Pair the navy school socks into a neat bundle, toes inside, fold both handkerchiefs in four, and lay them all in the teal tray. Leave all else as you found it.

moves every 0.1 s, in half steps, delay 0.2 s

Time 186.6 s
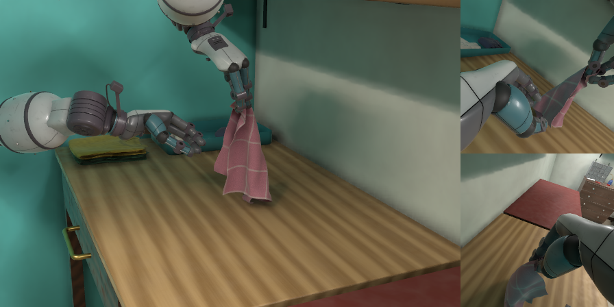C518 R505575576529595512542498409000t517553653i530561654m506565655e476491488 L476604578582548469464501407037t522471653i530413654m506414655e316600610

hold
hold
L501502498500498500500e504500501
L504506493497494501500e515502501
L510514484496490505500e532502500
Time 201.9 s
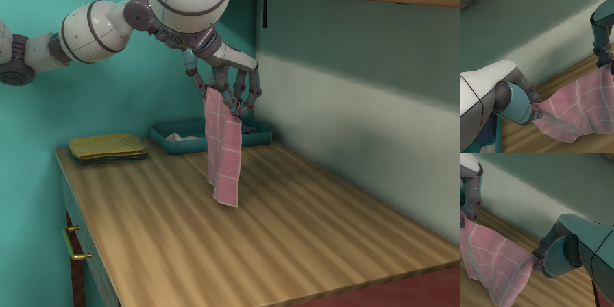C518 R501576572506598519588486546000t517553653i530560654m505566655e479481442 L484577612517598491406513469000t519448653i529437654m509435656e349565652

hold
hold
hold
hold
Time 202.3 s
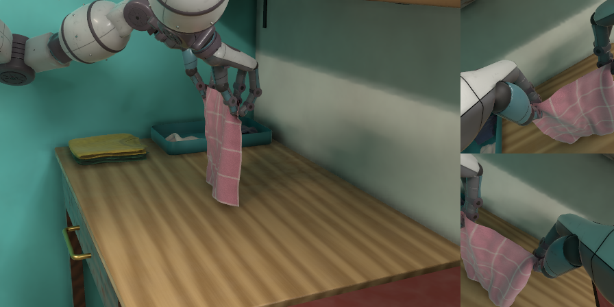C518 R501576572506598519588486546000t517553653i530560654m505566655e479481442 L484577612517598491406513469000t519448653i529437654m509435656e349565652

hold
hold
hold
hold
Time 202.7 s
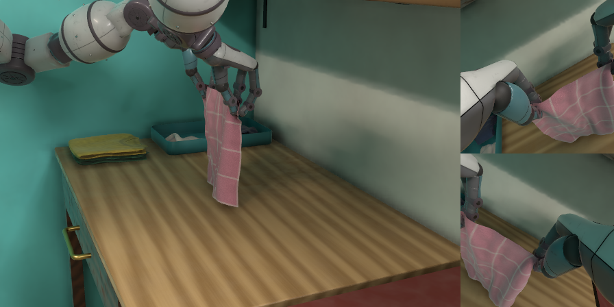C518 R501576572506598519588486546000t517553653i530560654m505566655e479481442 L484577612517598491406513469000t519448653i529437654m509435656e349565652

Le501520485
Le503542465
Le507558449
Le509560444
L500500500e512558441
L502500501503500499500e512556439
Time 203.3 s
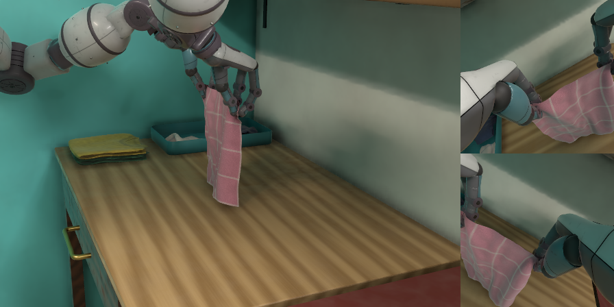C518 R501576572506598519588486546000t517553653i530560654m505566655e479481442 L484577612517598490406513469000t519448653i529437654m509435656e349571647

Le516554436
L500500500e519552432
Le520550429
Le517536443
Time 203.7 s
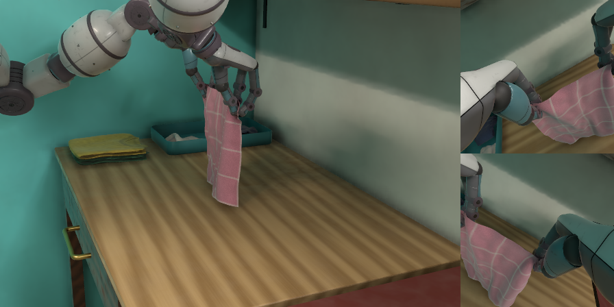C518 R501576572506598519588486546000t517553653i530560654m505566655e479481442 L484577612518598491406514470000t519448653i529437654m509435656e352583634

hold
hold
hold
hold
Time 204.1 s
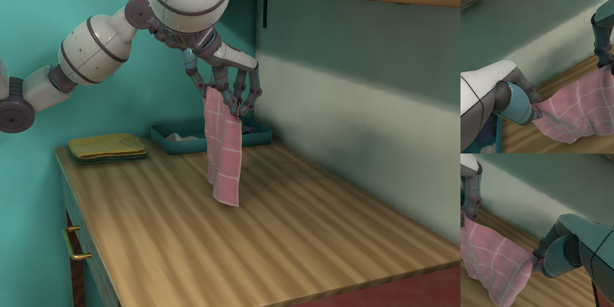C518 R501576571506598519588486546000t517553653i530560654m505566655e479481442 L484577612518598491406514470000t519448653i529437654m509435656e354590624

L500500500
hold
hold
hold
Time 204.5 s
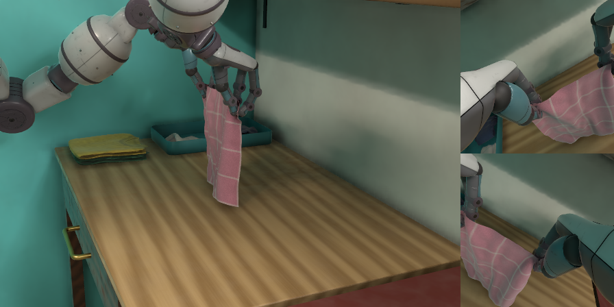C518 R501576572506598519588486546000t517553653i530560654m505566655e479481442 L484577612518598491406514470000t519448653i529437654m509435656e354590624

hold
hold
hold
hold
